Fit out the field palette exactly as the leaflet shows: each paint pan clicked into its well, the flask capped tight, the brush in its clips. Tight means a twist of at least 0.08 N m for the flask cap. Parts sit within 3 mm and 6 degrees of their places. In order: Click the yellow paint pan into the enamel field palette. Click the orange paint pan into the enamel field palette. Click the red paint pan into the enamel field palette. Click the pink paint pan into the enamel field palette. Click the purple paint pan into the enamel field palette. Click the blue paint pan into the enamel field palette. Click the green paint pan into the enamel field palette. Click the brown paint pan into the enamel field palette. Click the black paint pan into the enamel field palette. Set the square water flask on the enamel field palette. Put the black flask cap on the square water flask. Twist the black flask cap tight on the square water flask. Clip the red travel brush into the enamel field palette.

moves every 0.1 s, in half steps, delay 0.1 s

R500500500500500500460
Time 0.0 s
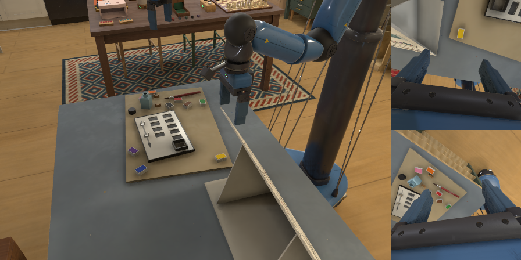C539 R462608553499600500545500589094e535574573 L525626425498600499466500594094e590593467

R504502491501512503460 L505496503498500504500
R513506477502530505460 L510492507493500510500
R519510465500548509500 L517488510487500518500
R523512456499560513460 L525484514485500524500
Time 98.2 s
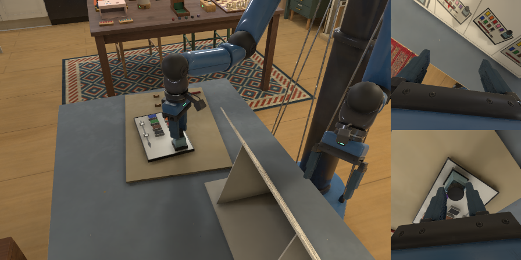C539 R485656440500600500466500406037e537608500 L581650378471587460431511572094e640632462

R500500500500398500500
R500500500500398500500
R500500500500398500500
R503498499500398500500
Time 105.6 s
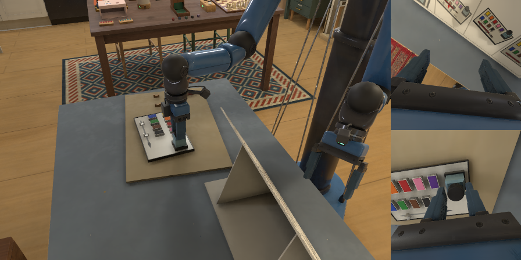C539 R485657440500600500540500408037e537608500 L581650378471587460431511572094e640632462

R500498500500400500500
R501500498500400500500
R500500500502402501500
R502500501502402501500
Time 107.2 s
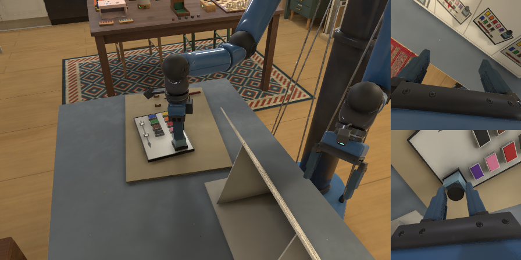C539 R485657440500600500501500600037e537608500 L581650378471587460431511572094e640632462

R500500500500502500463
hold
hold
hold
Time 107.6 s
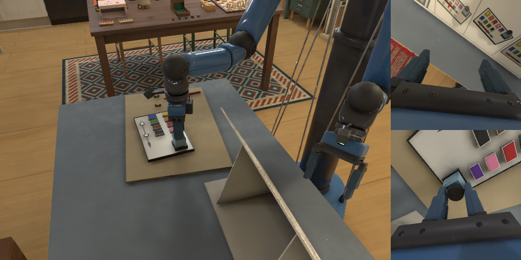C539 R485657440500600500502500600029e537608500 L581650378471587460431511572094e640632462

hold
hold
R500500500500510500500
R500502500500548500500
R500504500500580500500
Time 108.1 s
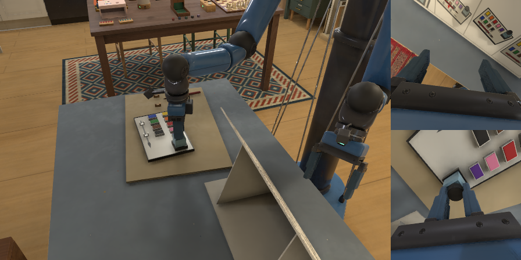C539 R485657440500600500505500600028e537608500 L581650378471587460431511572094e640632462

R500504500500568500500
R500500500500464500500
hold
R500500500500482500500
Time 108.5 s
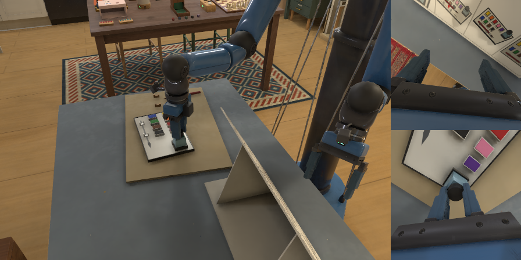C539 R485657440500600500528500596028e537608500 L581650379471587460431511572094e640632462

hold
hold
R500502500500542500500
R499502502500584500500
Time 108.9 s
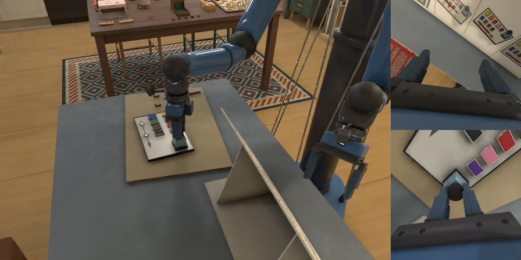C539 R485657440500600500520500598028e537608500 L581650378471587460431511572094e640632462

R499502502500596500500
R500502500500598500500
R500502500500598500500
R499502502500598500500
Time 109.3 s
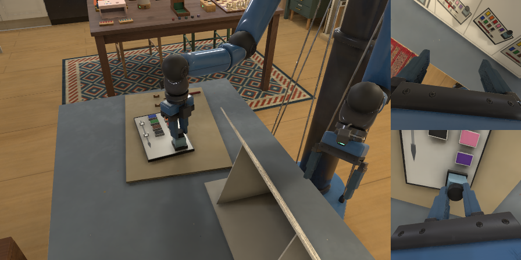C539 R485657440500600500578500562028e537608500 L581650378471587460431511572094e640632462

R499502502500598500500
R499502502500598500500
R499502502500598500500
R499502502500598500500
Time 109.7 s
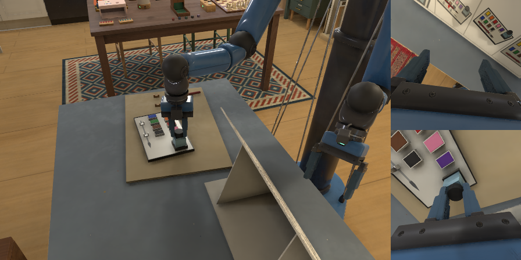C539 R485657440500600500600500501028e537608500 L581650378471587460431511572094e640632462

R499502502500598500500
R499502502500600500500
R499504502501598498500
R499504502501598498500
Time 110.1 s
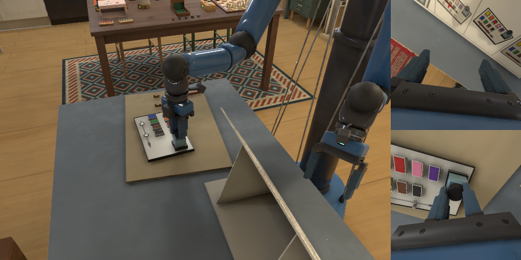C539 R485658440500600499566500425028e537608501 L581650378471587460431511572094e640632462

R499502502500598500500
R499502502500598500500
R499502502500598500500
R499502502500594500500
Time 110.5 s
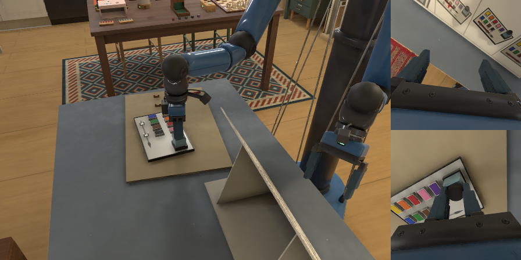C539 R485658440500600500497500400028e537608501 L581650378471587460431511572094e640632462

R500502500500570500500
R500502500500544500500
R500502500500534500500
R499502502500532500500
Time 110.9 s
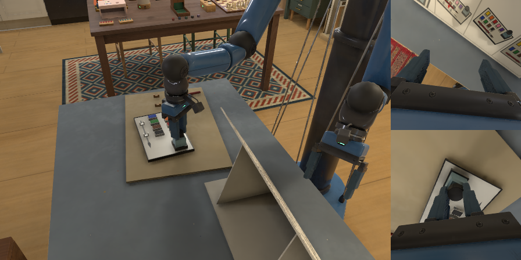C539 R485658440500600500449500414028e537608501 L581650379471587460431511572094e640632462

R500502500500532500500
R500502500500532500500
R500502500500532500500
R500502500500530500500
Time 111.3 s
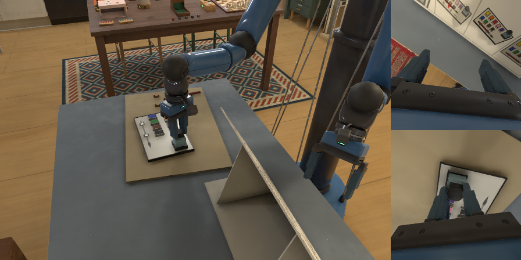C539 R485658440500600500427500431028e537608501 L581650378471587460431511572094e640632462

R500500500500492500500
hold
hold
hold
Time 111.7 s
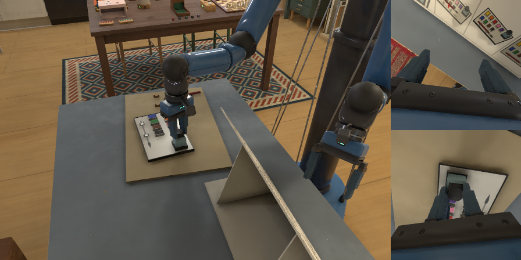C539 R485658441500600500425500434027e537608501 L581650378471587460431511572094e640632462

hold
R500500500500498500515
hold
hold
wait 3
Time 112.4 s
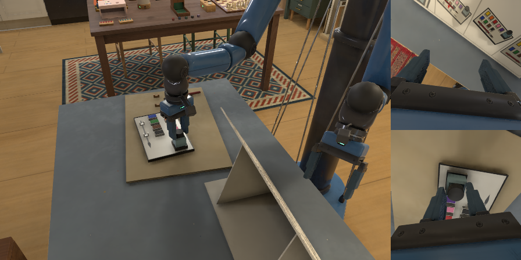C539 R485658441500600500425500434038e537608501 L581650378471587460431511572094e640632462

R500490500
R501462504500498500500
R499444521499492504500
R499460563496474511500
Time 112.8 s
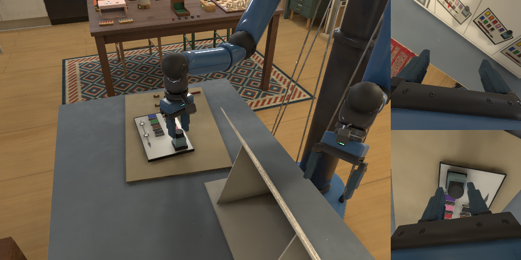C539 R485654441500600500426500433042e537608501 L581650378471587460431511572094e640632462

R499488604496458518500
R499506623499450521500
R498514625500450523500
R498518625502450524500
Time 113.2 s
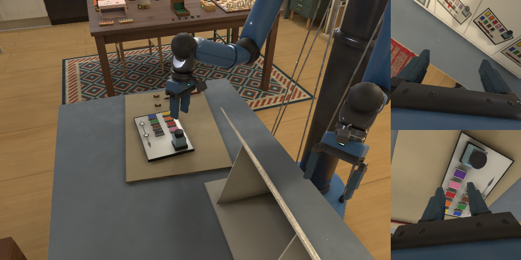C539 R485649460488599495448490415042e545620515 L581650378471587460431511572094e640632462

R496518624504450525500
R496516624506450525500
R499516623510452527500
R499516623511452527500
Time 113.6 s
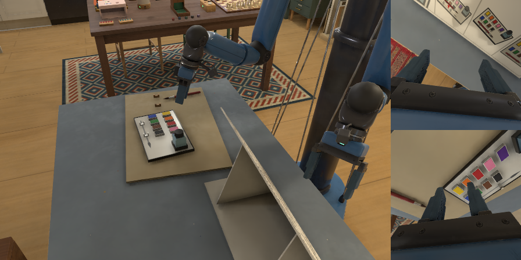C539 R484653487473596489486485402042e560629535 L581650378471587460431511572094e640632462

R499516623511454527500
R499518621513456528500
R499524604512462526500
R499536563509478516500
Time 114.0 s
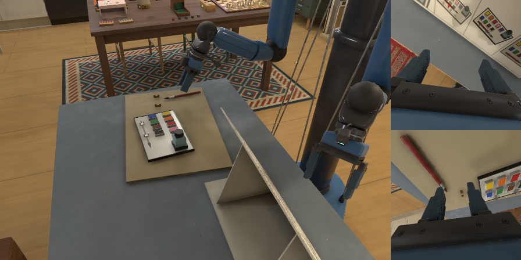C539 R484656514458589484524494403042e579632548 L581650379471587460431511572094e640632462

R499538525506490508500
R500524506
hold
hold
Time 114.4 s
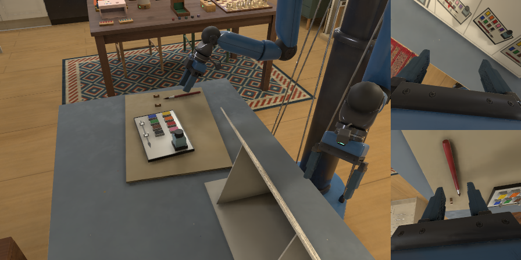C539 R484663523453586482535500406042e587631549 L581650378471587460431511572094e640632462

hold
R498516499500500500481
R495534496
R495534496
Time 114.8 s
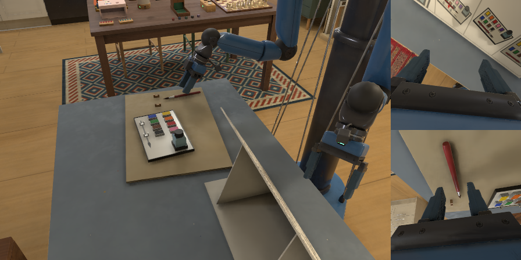C539 R484664523453586482535500406042e587631549 L581650379471587460431511572094e640632462

R494522498
R498510499
R500502500
hold
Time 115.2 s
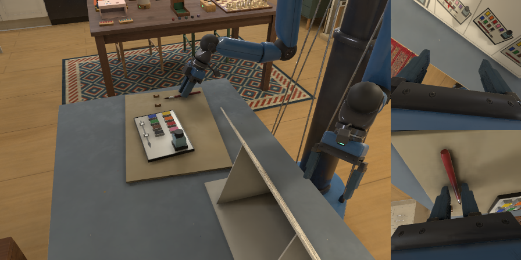C539 R483670522453586482535500406023e587631549 L581650378471587460431511572094e640632462

hold
hold
hold
R500500500500500500477
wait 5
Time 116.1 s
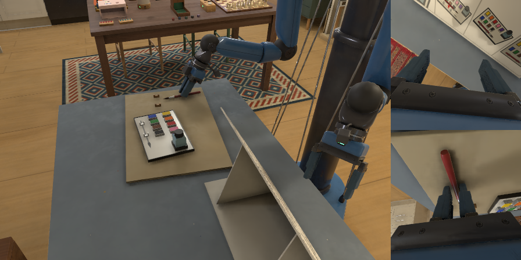C539 R483670522453586482535500406017e587631549 L581650378471587460431511572094e640632462

hold
hold
R499484497500498500500
R499458496501496498500
R490448475503482497500
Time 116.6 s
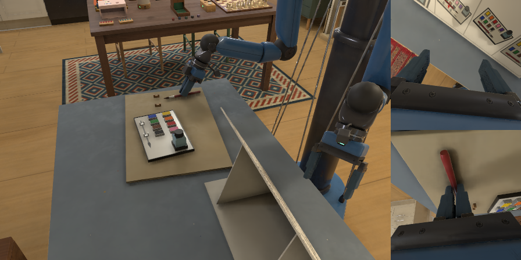C539 R482669522453586482536500407009e587631549 L581650379471587460431511572094e640632462

R474456442508460494500
R464474417513444494500
R461490407512436496500
R460498405508432496500
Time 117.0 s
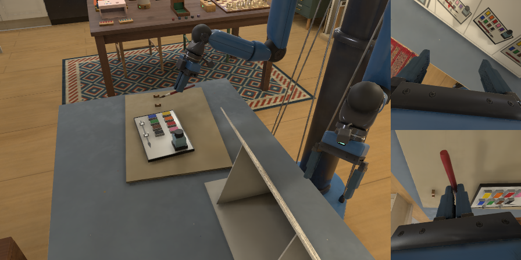C539 R478660511461589476560504420009e573632546 L581650379471587459431511572094e640632462

R461498406504432499500
R461498406502434501500
R461498407499434504500
R461498407496432505500
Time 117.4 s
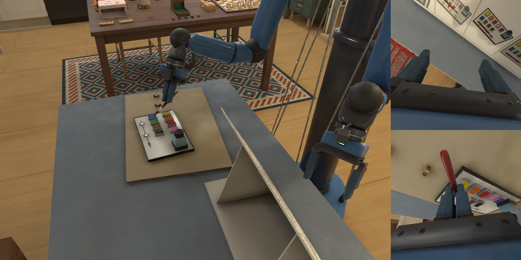C539 R469660489478591465592506460009e553628538 L581650378471587459431511572094e640632462

R461498406494432506500
R461498407488436509500
R460498409485438512500
R469504427488448511500
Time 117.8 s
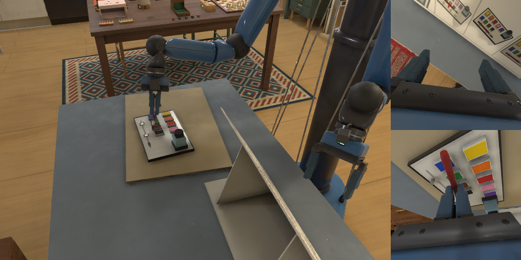C539 R460659468496588453599510511009e535619528 L581650378471587460431511572094e640632462

R482516455493468508500
R490518480494486504500
R498510495
hold
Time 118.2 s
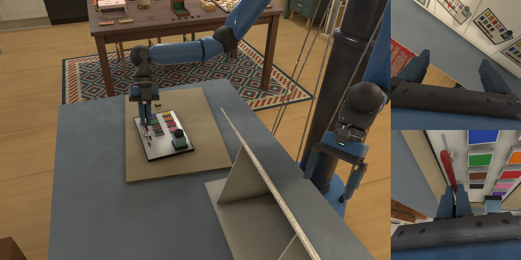C539 R455662457505585448591517537009e524610522 L581650378471587460431511572094e640632462

hold
hold
R495510502
R492516504
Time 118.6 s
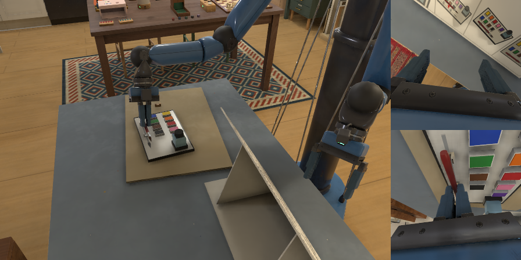C539 R455662457505585447591518536009e525610522 L581650379471587460431511572094e640632462

R495516502
R497514501
R500512500
R500510500
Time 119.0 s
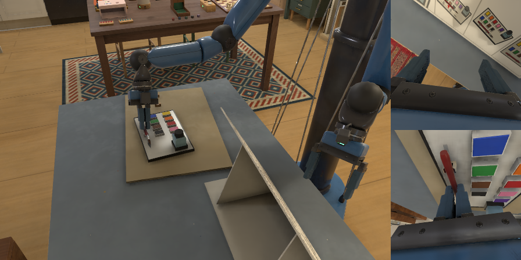C539 R454666457505585447592518536009e523610522 L581650378471587460431511572094e640632462

hold
hold
hold
R502504501502500501510
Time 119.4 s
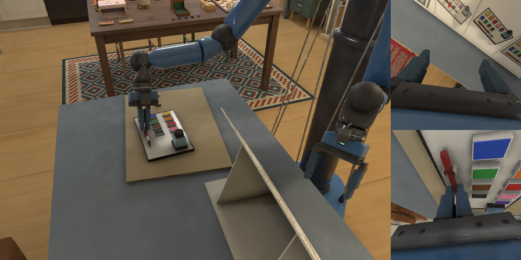C539 R454667457504585447592518536009e523609522 L581650379471587460431511572094e640632462

hold
hold
hold
R502504501501498498500
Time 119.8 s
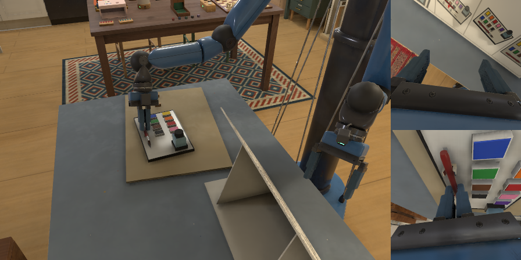C539 R454667457504585447591518536009e524610522 L581650379471587460431511572094e640632462

R500500500
R500496500500500500500
R500470500
R500448500
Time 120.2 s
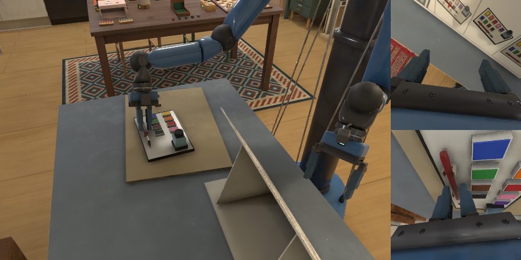C539 R454666457505585448591517537019e523609522 L581650378471587460431511572094e640632462

R500462500
hold
R501498498
hold
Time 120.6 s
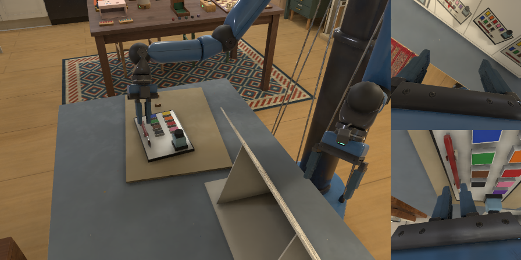C539 R454660457505585448591518537019e524610522 L581650379471587460431511572094e640632462

R501496503501500503540
R515482516508504513540
R532464530515508524540
R543452541520508533540
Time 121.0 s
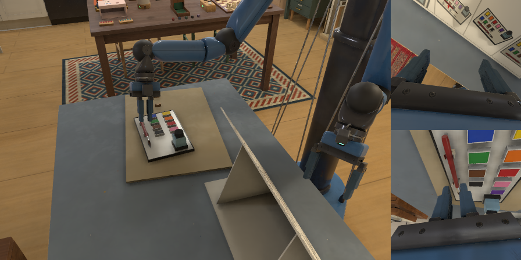C539 R456657460498587451591522536020e527613523 L581650378471587460431511572094e640632462

R548444545523510538540
R548442545523510538540
R541450540520510533538
R529462532515508524500
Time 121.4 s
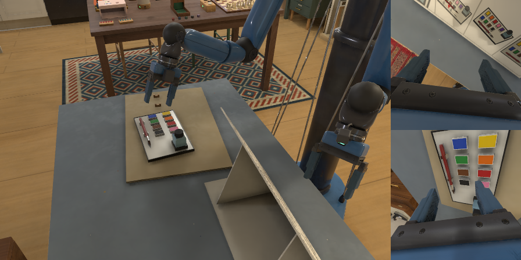C539 R466645469470589467584541534077e544623527 L581650378471587460431511572094e640632462

R514482515509502512500
R503496503503500503500
hold
R500500500
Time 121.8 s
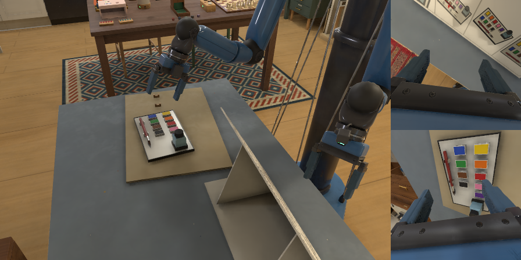C539 R469641472462588473582546535093e550626529 L581650378471587460431511572094e640632462

R497504497499500497460
R488512487493498489460
R476522477490494481460
R469530468486492474460
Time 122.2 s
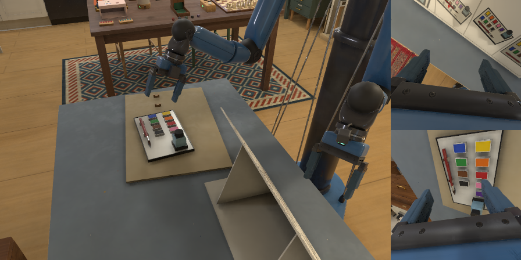C539 R467643470467589469584543534084e548625528 L581650379471587460431511572094e640632462

R464534464483492471460
R465534462481492470460
R465534462481492470465
R466536465483492471500
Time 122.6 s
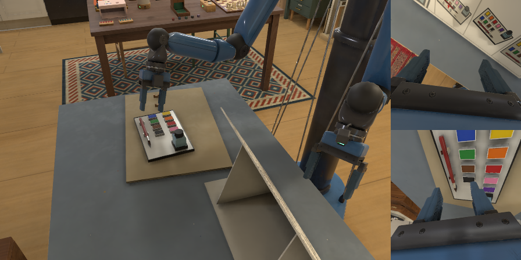C539 R459651462490589456589528535050e536619525 L581650378471587460431511572094e640632462

R472540471485494476500
R482542485490496486500
R493536495
R500518500
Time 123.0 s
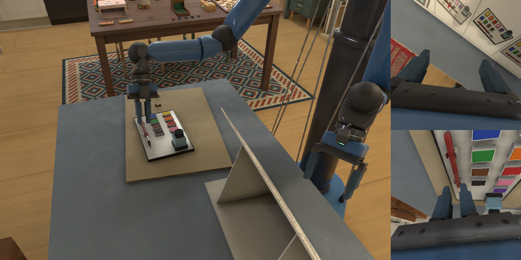C539 R454660457505585448591517537018e524610522 L581650378471587460431511572094e640632462

hold
hold
hold
R500512500
